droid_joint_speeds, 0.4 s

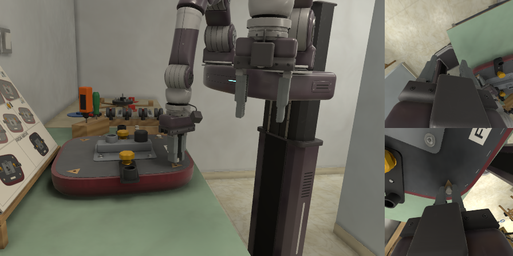R joints -46 37 48 76 0 19 114, 327 83 887, 0 0 -100, -93 -38 0, 17. L joints 42 15 17 118 0 29 3, 298 405 1073, 0 0 -100, 70 -71 0, 58. Torso joints 823. Base. Camera 606 806 1156, -40 -89 -23, -92 40 4

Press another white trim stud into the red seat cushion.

[0.00, 0.03, 0.00, -0.02, 0.00, -0.01, 0.00, 1.00, 0.00, 0.00, 0.00, 0.00, 0.00, 0.00, 0.00, 0.39, 0.000, 0.000, 0.000, 0.000]
